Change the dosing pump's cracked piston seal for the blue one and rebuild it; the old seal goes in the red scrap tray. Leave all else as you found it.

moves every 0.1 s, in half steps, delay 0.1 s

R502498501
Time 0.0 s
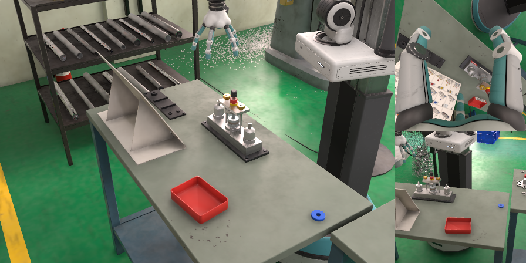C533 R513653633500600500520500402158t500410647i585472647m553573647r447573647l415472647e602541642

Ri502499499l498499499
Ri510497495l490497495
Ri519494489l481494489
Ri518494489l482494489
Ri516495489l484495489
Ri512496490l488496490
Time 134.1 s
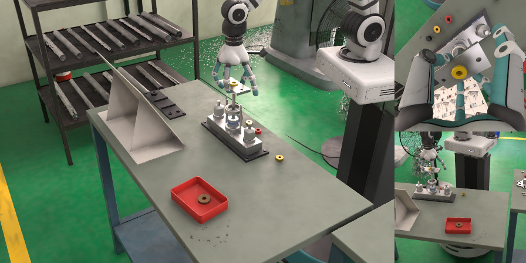C533 R523663572500600500413499450057t500463647i589471645m521529646r479529646l410471645e606544594

hold
hold
R503496503
R503498503
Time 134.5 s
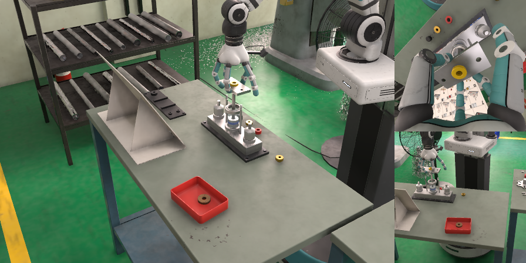C533 R524663571500600500413500450057t500462647i589471645m521529646r479529646l410471645e606544594

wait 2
Rm498488496r502489496
hold
R500500502
R498508500500498500500
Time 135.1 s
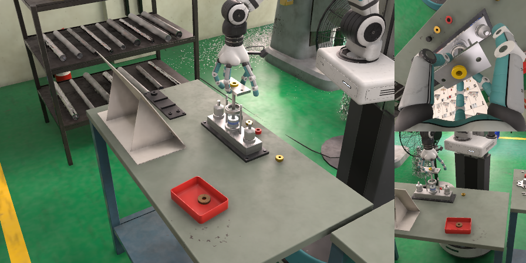C533 R524664572500600500413500450057t500462647i589471645m521529646r479529646l410471645e606544594

R498514500
R500518502
R503526503
R503534503
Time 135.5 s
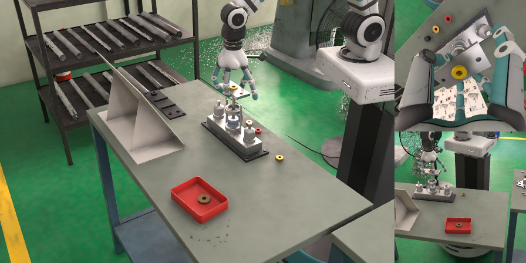C533 R523667571500600500414500450057t500462647i589471645m521529646r479529646l410471645e603545593

R500534502m499488496r501488496
R500530502
R502524501
R503522503
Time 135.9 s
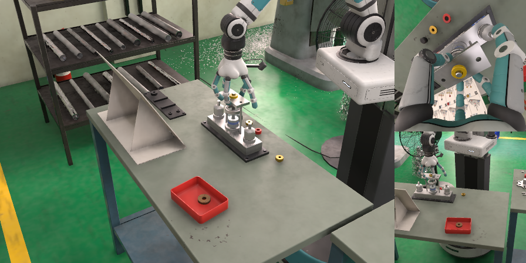C533 R523676571500600500414500450057t500462647i589471645m521528646r479529646l410471645e599547592

R500522502
R502520501
R502514501r500489497
hold
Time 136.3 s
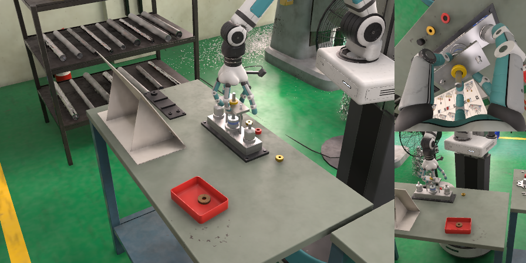C533 R523681571500600500414500450057t500462647i589471645m521528646r479528645l410471645e596549591

hold
R500496502
hold
hold
Rm500490498
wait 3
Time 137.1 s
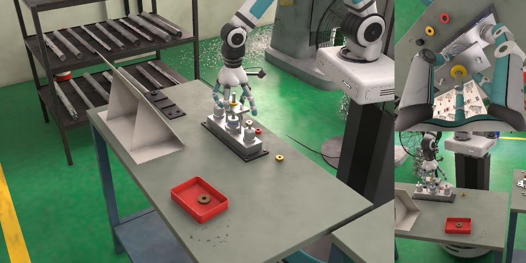C533 R523682571500600500414500450057t500461647i589471645m521528646r478528646l410471645e595549591

hold
Rm498491497r503491497
R502500501t500508498m500495499r500495499
R503502503500498500500t500499500m501500500r499500500
Rm501500500
R501502504500500500500t500499500m501501500r499501500
hold
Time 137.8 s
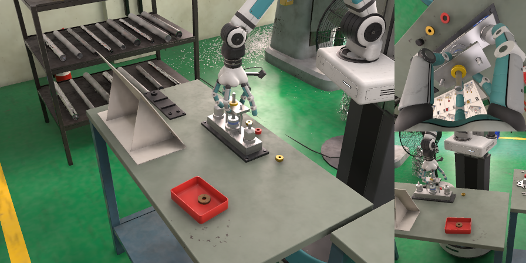C533 R523682571500600500414500449059t500460647i589471645m521529646r478529646l410471645e595549591

Rt500499500m501501500r499501500
R502498501t500496500m503503500r497504500
R502494501t500495500m504504500
R502470501t500497499i504499498m503503500l496499498
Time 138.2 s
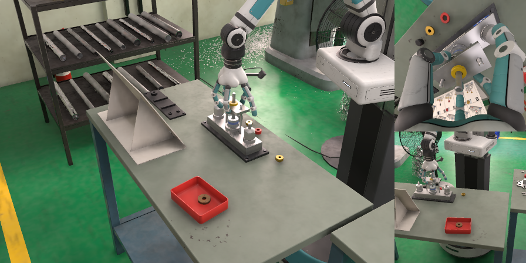C533 R523682571500600500414500449065t500457647i589471645m523531646r476531646l410471645e595550591

R503440503t500500499i514496492r499502500l487496492
R506412509i516495491m500501500l485495491
R514402517t500501500i513496492r500501500l486495490
R526422531t500501500i511496492r500501500l488496491
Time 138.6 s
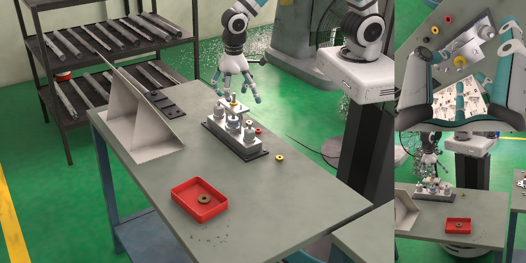C533 R524668572499600500414499449070t500456646i603467638m525534646r474534646l398467638e602546593

R537456545i508497493m500501500l491497493
R544504555l494498495
R547548559i503499497l497499497
R543578554502502500500i504499497
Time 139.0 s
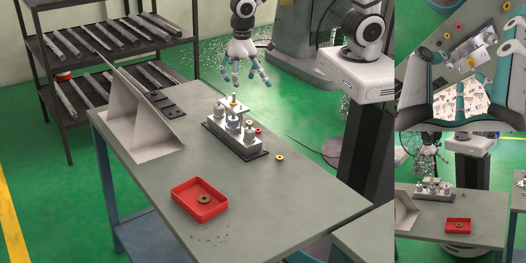C533 R532663582500600499414499449070t500456646i610464632m525535646r474534646l389464631e613541597

R535590545l497499497
R529598534i502499498
R523602528
R517604521500500500500
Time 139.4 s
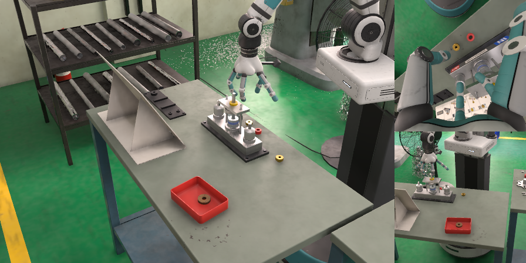C533 R539684591500600500413500450070t500456646i613463629m525535646r474535646l389464631e607543599

R514600515l498499498
R510582508
R505560505
R503532503l500500499
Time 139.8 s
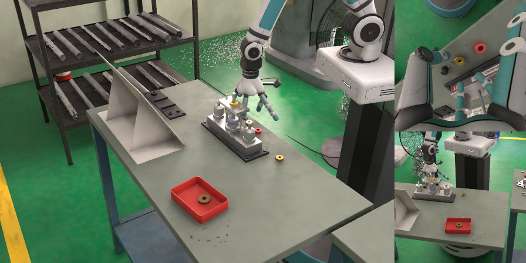C533 R541704593500600500413500450070t500456646i613463629m525535646r474535646l387463629e591551598

hold
hold
Rl497499497
R500500502t500501500m500499500r501499500l497499497
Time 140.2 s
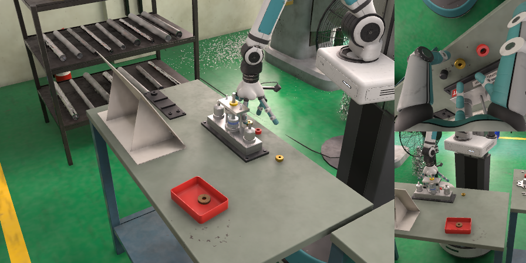C533 R542707593500600500413500450070t500456646i613463629m525535646r474535646l391464632e588553598

R500516502t500505500m498497500r503496500
R503530503t500508500m496494500r505494500
R503532503t500511500m494492500r506492500
R501526504t500511500m494491500r507491500
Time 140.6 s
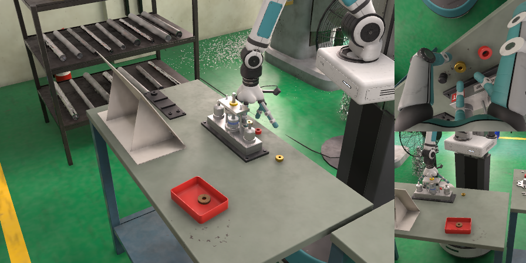C533 R542711594500600500413500450060t500462647i613463629m523531646r478531646l390464632e585555598

R502516501t500512500m494491500r507491500
Rt500511500m494491500r507491500
R502498501t500511500m493491500r507490500
Rt500511500m493491500r507490500
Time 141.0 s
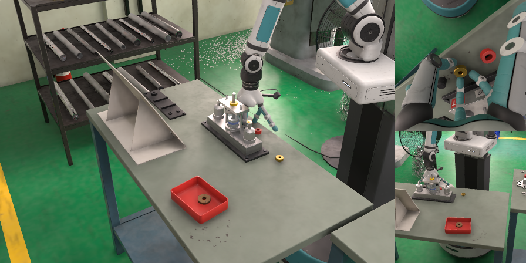C533 R542714594500600500413500450034t500476647i613463629m516521646r485521647l390464632e582558597

Rt500505500m494491500r503496500
Rt500501500m499498500r503496500
Rt500504498m498498498r502497498
Rt500509495i498501502m496495496r504494496l499500499
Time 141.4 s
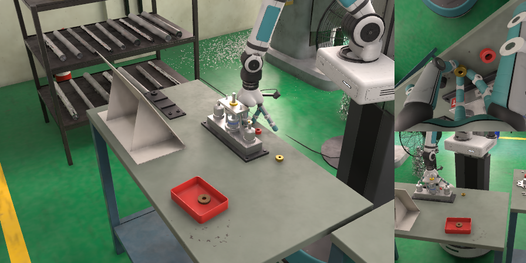C533 R542714594500600500413500450023t500481648i613463629m512516648r489515648l390464632e582558597

Rt500512494i494502505m495493495r505493495l503501503
Rt500511494i493502506l506502505
R500482502t500508496i494502505r504495497l506502505
R500456502t500507496i494502505m497495497l506502504
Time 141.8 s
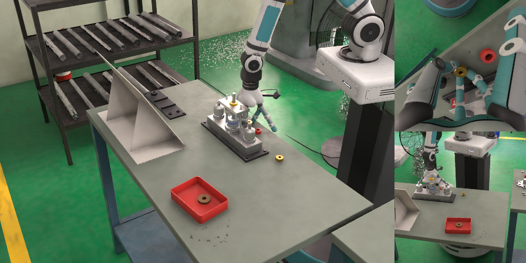C533 R542714594500600500413500450021t500482647i607465634m512516647r489514647l394466636e582558597

R500426500500494500500t500507497i494502505r503496498l504501503
R498404499500486500500t500506497i494502504l503501502
R491394496500478500500l504501503
R484394491500472500500i498501501l502501502
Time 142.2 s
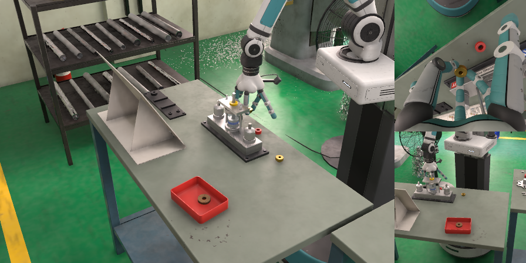C533 R541697593500600500417500444022t500482647i600467640m512517646r489515647l399467639e594549598

R472396486500468498500i496501502
R465400482500464498500i495502503l499500499
R453406476500464500500
R444416470500468500500
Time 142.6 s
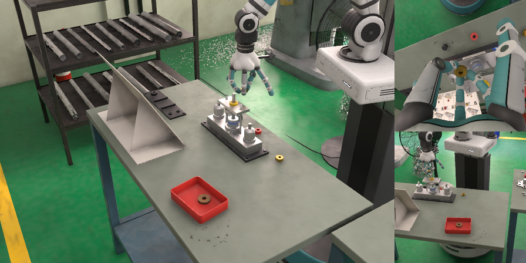C533 R534674590500600500434500425022t500482647i596469642m512517646r489515647l403469642e608543599

R439442467500474500500i497501501m498495498l496498497
R439480469500480500500
R454516478500486498500
R477540489498492500500
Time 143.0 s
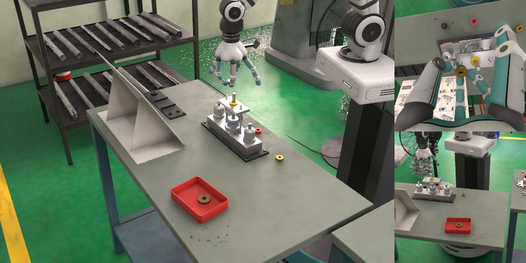C533 R521665583500600501449501414022t500482647i592470643m512517647r489515647l402468642e605544597

R493538497499496502500i501500500l496499497
R502518501
hold
hold
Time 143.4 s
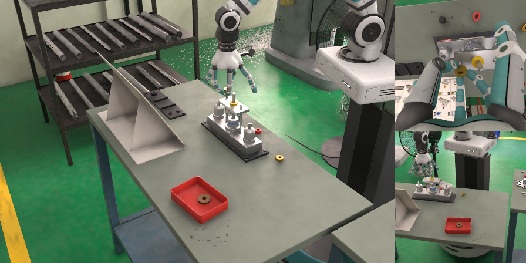C533 R519672581500600500451500413022t500482647i593470643m512517647r489515647l402468641e599547596

hold
R500508502t500509495m495493496r505494496
R500520502t500511494i499500501m494492495r506493495l497499498
R502524501i497501501m494491495r506492495l498499498
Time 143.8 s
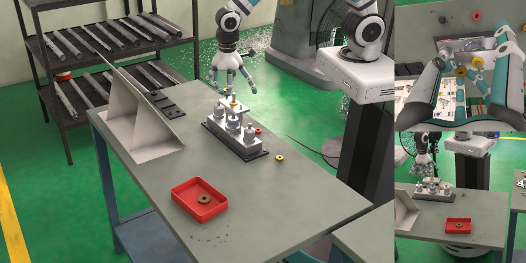C533 R519673581500600500451500413022t500483646i593470643m512517647r489515647l402468641e599547595

R502522501500504500500
R502512501500530500500l499500499
R502504501500558500500
R502500501500572500500
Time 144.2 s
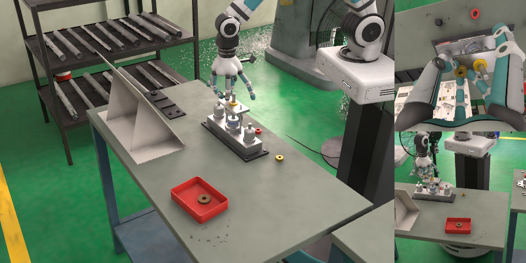C533 R519677582500600500438500421021t500482646i590471644m512516646r490514646l404469643e596548595

R502500501500568500500i499500501
R502500501498542500500
hold
R502500500500502500500
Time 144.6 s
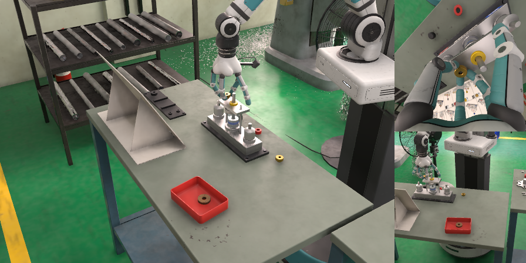C533 R519677582500600500413500451021t500482646i590471645m512516646r490514646l404469643e596548595

hold
hold
R502498501
hold
hold
hold
R502498501
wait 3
Rm495492496r506493496
Rt500505498m497496498r503497498l498499499
R502500500t500499500m500499500r500499500l499500500
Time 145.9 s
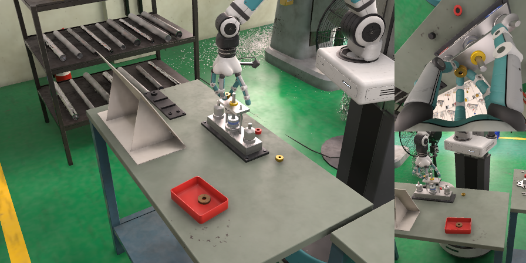C533 R519677582500600500413500451022t500482647i589471645m512516647r489515647l404469643e596548595

Rm500501500r499500500
Rm501501500r500501500
Rt500500499r500501500
R500500502t500498500i503499499m501502500r499502500l497499498
R497498503t500494500i507498496m503504500r497505500l494498496
R492498502t500489500i513496492m505507500r495508499
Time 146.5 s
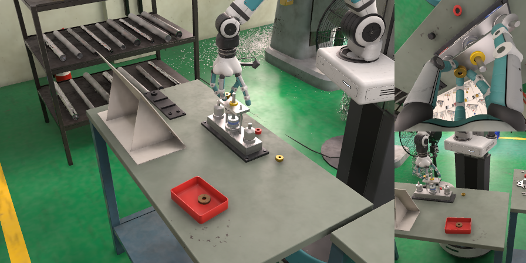C533 R519677581500600500413500451025t500480646i590471645m513518647r488516647l405470644e596549595

R488496503t500488500i516495489m507509500r494510500l490496492
R482496502t500489500m507510500r493510500l487495489
R478496501t500490500i511496492m508510500r493510500
R476496502500498500500t500490500i507497494m507510500r493510500l489497491
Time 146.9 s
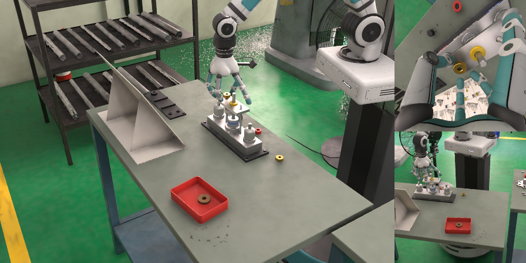C533 R516677582500600500413500451048t500467647i605466636m519526647r482525647l399467639e594550595

R474496502t500489500i505498496m507510500r493510500l493498494
R474496502t500489500m507510500r492510500l494498495
R478498503t500488500m507510500r493510500
R483498498t500488500i500500499m507510500r493510500l496499496
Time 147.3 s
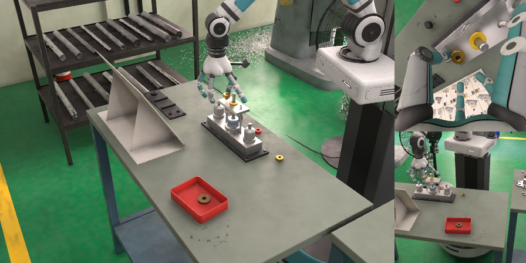C533 R510677581500600500413500451075t500455647i612463630m527537647r474536647l391464633e590552595

R493498477t500488500m508510500r493510500
R502498456500498500500t500490500i501500499m507509500r493509500
R504496448t500493500i504499496m504506500l499500499
R498496447i504499496m502502500
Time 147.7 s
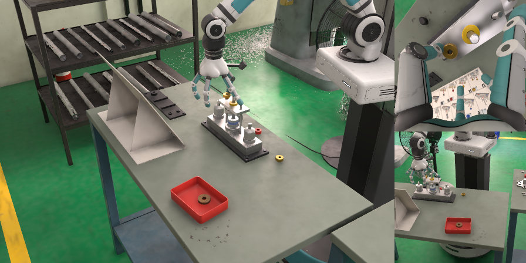C533 R508677577501600500414501450106t500436647i610464632m536549647r466548647l387463629e588553593

R478498450
R463498464t500509500i503499497
R470498505t500508500i502499498
R489498542t500502500
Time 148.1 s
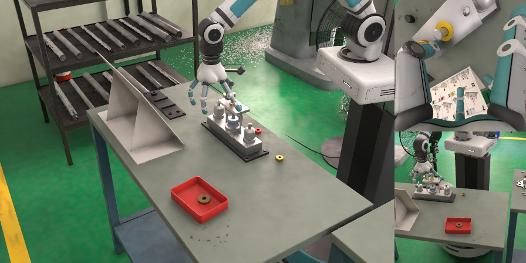C533 R504677567500600501413501450111t500436647i610464631m537551647r463551647l387463629e585556588

R501496557i503499497
R506498554t500497500
R524500550500500500500t500492500
R540500538t500489500
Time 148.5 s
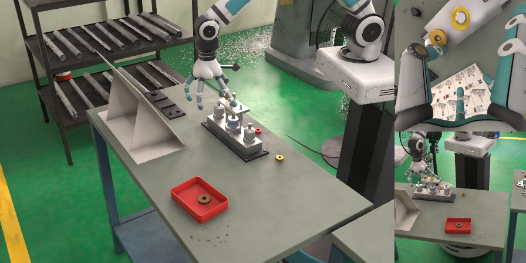C533 R502676576500600500413500450104t500445646i611464630m537551647r463551647l387464629e585556592

R533498501t500491500
R516498463t500499500
R504500448
R498500449t500503500
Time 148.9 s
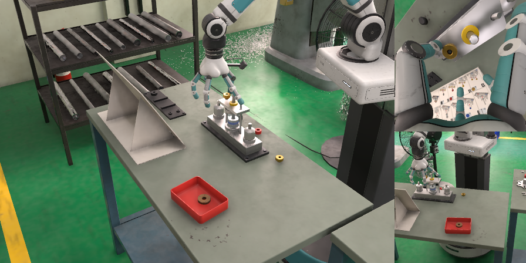C533 R508676577500600500413500450112t500434646i612463630m537551647r463551647l387464629e589553593

R479498454t500508501
R463498465t500510501
R470498505t500507500
R489498542t500501500
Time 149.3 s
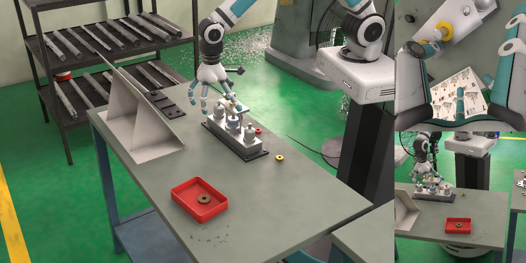C533 R504677567500600500413500450110t500437647i612463630m537551647r463551647l387464629e585556588

R501496557
R506498554t500497500
R524500550t500492500
R542500539t500489500
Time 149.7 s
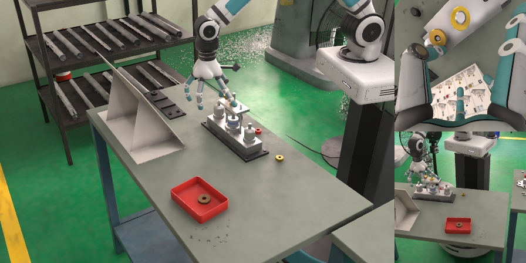C533 R502677576500600500413500450104t500445647i612463630m537551647r463551647l387464629e585556592

R535498500t500491500
R514498462t500499500
R502500448
R497500451t500503500
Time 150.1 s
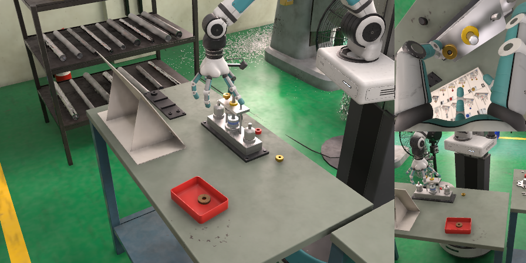C533 R508677576500600500413500450112t500434647i612463630m537551647r463551647l387464629e589553592

R479498454t500508501
R463498465t500511501
R470498503t500510500
R489498542t500502500
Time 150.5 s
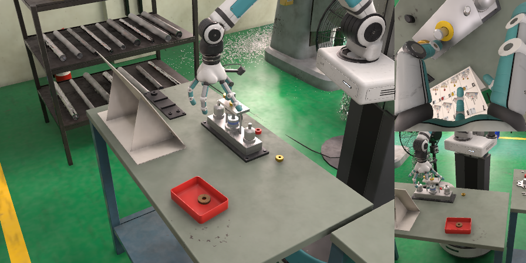C533 R504677567500600500413500450110t500436647i612463630m537551647r463551647l387464629e585556588

R501496557t500498500
R506498554
R524500550t500492500
R542500538t500489500
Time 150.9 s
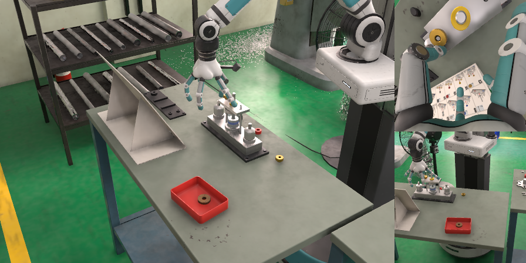C533 R502677576500600500413500450104t500445647i612463630m537551647r463551647l387464629e585556592

R533498501
R514498462t500499500
R502500448
R498500449t500503500
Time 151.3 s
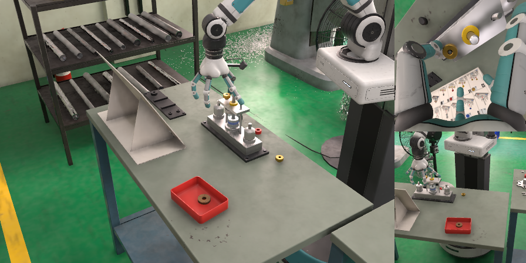C533 R508677577500600500413500450112t500434647i612463630m537551647r463551647l387464629e588553592

R479498454t500509500
R464498461t500511500
R473500480t500508500
Rt500501500
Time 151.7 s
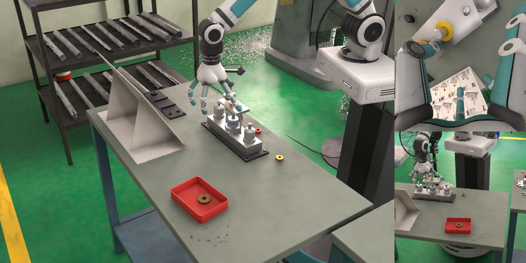C533 R504677566500600500413500450110t500437646i612463630m537551647r463551647l387464629e585556588

Rt500498500
hold
R501498506
R498498527
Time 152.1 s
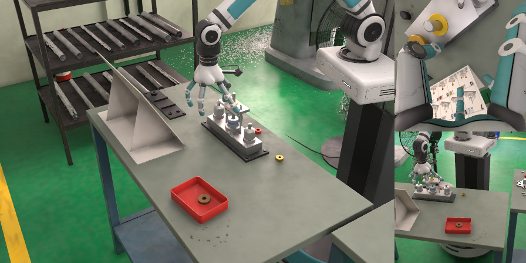C533 R503677566500600500413500450109t500438646i612463630m537551647r463551647l387464629e584557588

R497498548
R499498556
R507498556
R526500551t500493501
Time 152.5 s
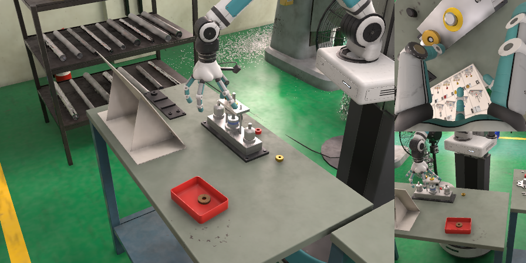C533 R502677573500600500413500450106t500443646i612463630m537551647r463551647l387464629e585556591

R542500539t500490501
R533498501t500492500
R514498462t500499500
R502500446
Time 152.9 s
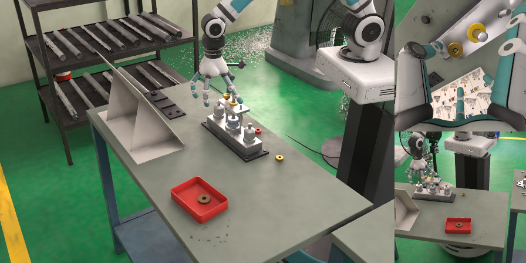C533 R508677580500600500413500450111t500435647i612463630m537551647r463551647l387464629e588553594

R496500449t500503500
R479498454t500508500
R463498465t500511500
R470498505t500509500
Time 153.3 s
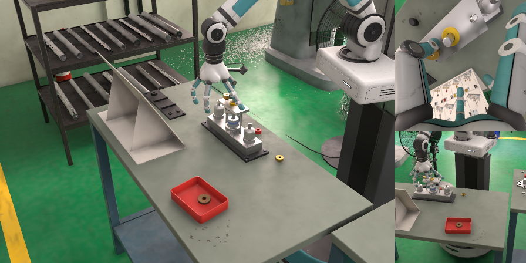C533 R507677568500600500413500450113t500432646i612463630m537551647r463551647l387464629e587555589

R489498542t500501500
R501496557
R506498554t500497500
R524500550t500492500
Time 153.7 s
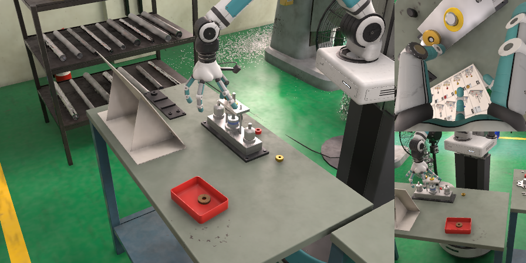C533 R502677573500600500413500450105t500444646i612463630m537551647r463551647l387464629e585556591

R540500538t500489501
R533498501t500492500
R516498463t500499500
R504500448t500502500
